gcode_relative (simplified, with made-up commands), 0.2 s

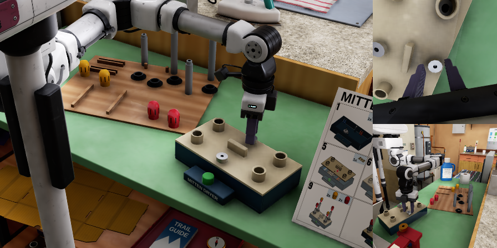R 579 -341 87, 0 0 -100, 98 21 0, 35. Base. Camera -363 -627 768, 75 36 -56, 45 -90 2

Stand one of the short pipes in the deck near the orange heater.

G91 G1 X12.4 Y15.3 Z16.3 A0.0 B0.0 C2.7 S35.5
